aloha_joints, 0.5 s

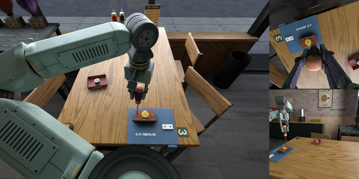R joints -68 105 67 133 63 96 129, 539 -15 206, 0 0 -100, 31 95 0, 30. Torso joints 602. Base. Head 0 50. Camera 233 0 597, 64 0 -77, 0 -100 0
[-1.192, 1.837, 1.161, 2.318, 1.094, 1.674, 2.249, 0.25, 0.602, 0.000, 0.000, 0.000, 0.001, 0.872]

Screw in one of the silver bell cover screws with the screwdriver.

[-1.232, 1.924, 1.190, 2.311, 1.056, 1.595, 1.134, 0.18, 0.601, 0.000, 0.000, 0.000, 0.000, 0.872]
